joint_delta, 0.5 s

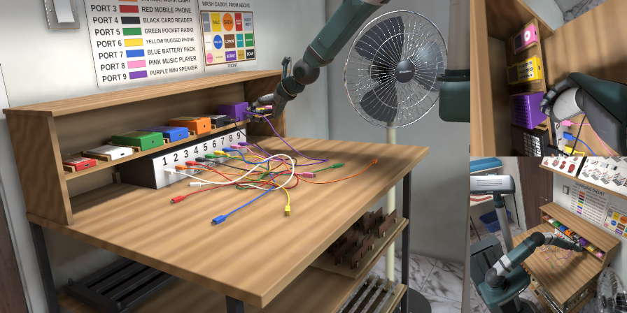R joints -88 61 75 -7 137, 76 793 921, -38 91 -15, 55 9 -83, 0, tips 16 43 122, 23 51 122, 3 56 125. Torso joints 645. Base. Camera -987 7 1117, 75 61 -25, 61 -79 -8

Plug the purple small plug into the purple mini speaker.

R501496507495500501t501513495i499498499m502488495
